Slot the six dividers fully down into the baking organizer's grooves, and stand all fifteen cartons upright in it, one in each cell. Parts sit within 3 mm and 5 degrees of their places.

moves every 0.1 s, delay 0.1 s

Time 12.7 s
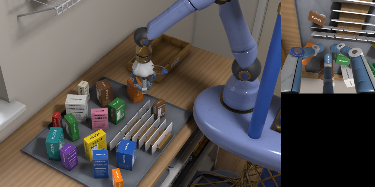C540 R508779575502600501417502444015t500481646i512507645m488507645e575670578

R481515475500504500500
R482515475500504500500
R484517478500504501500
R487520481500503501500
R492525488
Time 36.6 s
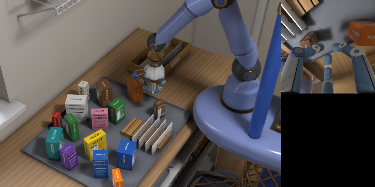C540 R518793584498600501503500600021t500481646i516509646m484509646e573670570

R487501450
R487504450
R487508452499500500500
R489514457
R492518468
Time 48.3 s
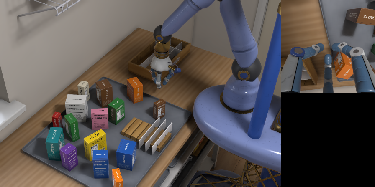C540 R527794599501600499405500470022t500481646i516509646m483510647e577669582

R490499447500494500500
R490499447500495500500
R490501446499495500500
R490503447499494500500
R491507449499494501500
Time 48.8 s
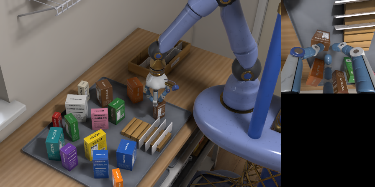C540 R522793573501600500408501462022t500481646i516509646m483510647e575669572

R491513453499495501500
R493517464499496500500
R495518479
R499515491
hold
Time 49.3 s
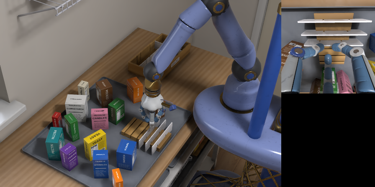C540 R517801548501600500412501453022t500481646i516509646m483510647e566674565

R500501500500499501500
hold
R500500500500500500500
R500503500
R499508500500499500500
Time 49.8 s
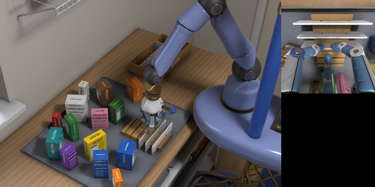C540 R517803547500600500412500453022t500481646i516509646m483510647e565675564

R499511500t500504500i496498500m505497499
R500512501
R500509501t500504500i496498500m505497500
R500504500t500504500i496498500m504498500
Rt500504500i496498500m504498500
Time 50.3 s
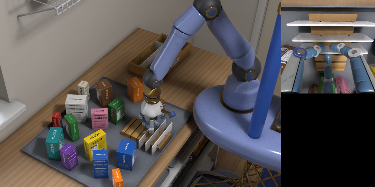C540 R517808547501600499412500452013t500485646i513507646m488507646e561678563

Rt500504500i496498500m504498500
Rt500505500i496498500m504498500
Rt500505500i499500500m500500499
Rt500505500m500500499
Rt500502499i497499499m504498498
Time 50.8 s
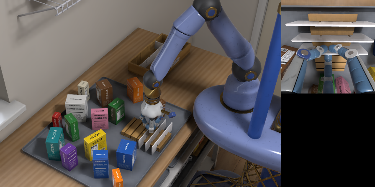C540 R517808547500600499412500452005t500490647i509505647m490506647e561678563

Rt500506496i491495495m511493495
Rt500510493i485491491m517490490
R500497500t500512492i484491489m518489488
R500490500t500512493
R500484500
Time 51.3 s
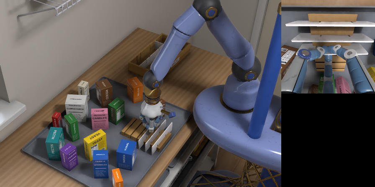C540 R517808547500600499412500452000t500493646i506503645m491506647e561678563

R500481500
R500484500
R500492500
hold
hold
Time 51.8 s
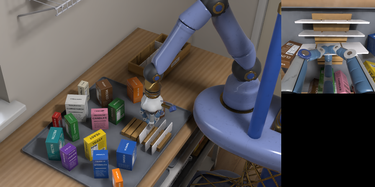C540 R517800547500600500412500452000t500493646i506502645m492506646e566674564

R501490501
R501478502500501500500
R502467508500503500500
R502463516500505500500
R504470530500510499500
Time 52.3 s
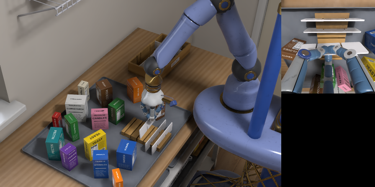C540 R517791549500600500411500454000t500493646i506502645m492506646e573671566

R506481542501515499500
R507491549501517499500
R508497551501518500500
R508500551501518500500
R507500551502517500500
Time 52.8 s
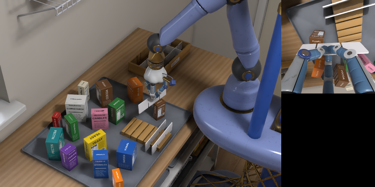C540 R520782568500600500403500475000t500493646i506502645m492506646e583667572

R507500552502518499500
R508500552502518500500
R507499552502518500500
R507499551502518500500
R507500551502518500500
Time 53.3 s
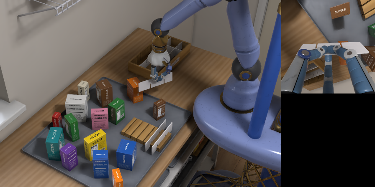C540 R524782600501600502401501513000t500493646i506502645m492506646e583667578

R507500552502517500500
R507499552502517501500
R507499552502518501500e489507512
R508499552502518500500
R507499552502518500500
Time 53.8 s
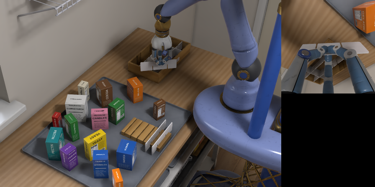C540 R528782629501600503411500545000t500493646i506502645m492506646e579670585

R507500552502518501500
R507500552502517501500
R507501551502517501500
R507502551502518501500
R507506551502518501500
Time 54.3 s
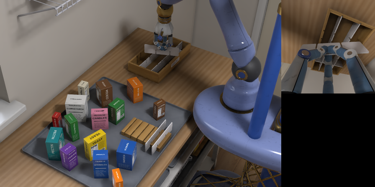C540 R532782655502600505428498570000t500493646i506502645m492506646e571676597

R507510550503517501500
R506517544503515501500
R505522535502512501500
R502522521501507501500
R501519508
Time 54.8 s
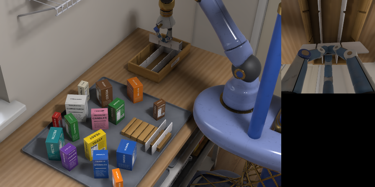C540 R536790682503600506455496589000t500493646i506502645m492506646e565688612

R500511501
hold
hold
R500499500501500500500
hold
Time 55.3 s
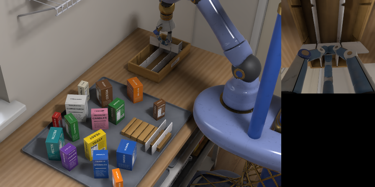C540 R536795684502600507457495590000t500493646i506502645m492506646e563691615

R499500500
R499501500500502500500
R499502499
R499502499500501500500
R500503500
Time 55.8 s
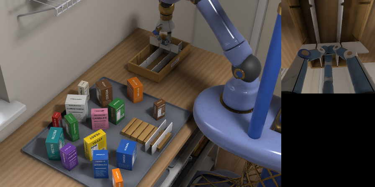C540 R536795684503600508459494591000t500493646i506502645m492506646e563691615

R500505500
R500507500
R500505500
hold
hold
